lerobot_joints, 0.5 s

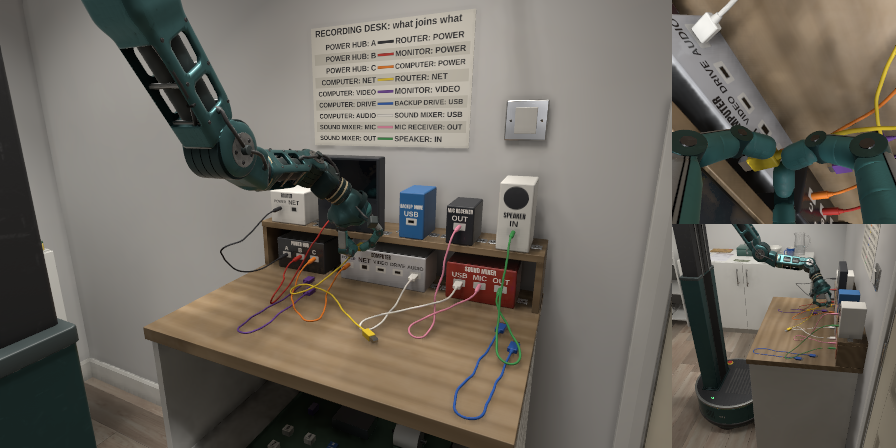R joints -1 26 58 -46 -54 -94, 622 -53 100, 31 -1 -95, -47 87 -16, 10, tips 0 -17 137, 6 4 131, -14 8 137. Torso joints 829. Base. Camera -258 -480 430, 85 46 -26, 47 -88 -2
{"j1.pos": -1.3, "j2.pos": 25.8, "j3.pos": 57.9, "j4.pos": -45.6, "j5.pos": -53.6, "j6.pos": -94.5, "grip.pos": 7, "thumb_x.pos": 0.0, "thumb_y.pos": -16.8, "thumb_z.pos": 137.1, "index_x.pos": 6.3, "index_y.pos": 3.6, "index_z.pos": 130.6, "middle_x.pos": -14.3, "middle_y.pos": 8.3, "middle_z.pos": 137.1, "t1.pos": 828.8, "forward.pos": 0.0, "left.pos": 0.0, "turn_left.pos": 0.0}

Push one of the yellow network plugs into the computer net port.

{"j1.pos": -1.3, "j2.pos": 22.4, "j3.pos": 63.2, "j4.pos": -44.6, "j5.pos": -54.9, "j6.pos": -96.1, "grip.pos": 0, "thumb_x.pos": 0.0, "thumb_y.pos": -9.0, "thumb_z.pos": 131.7, "index_x.pos": 6.3, "index_y.pos": 3.8, "index_z.pos": 130.4, "middle_x.pos": -4.5, "middle_y.pos": 2.4, "middle_z.pos": 129.8, "t1.pos": 828.8, "forward.pos": 0.2, "left.pos": 0.0, "turn_left.pos": 0.0}
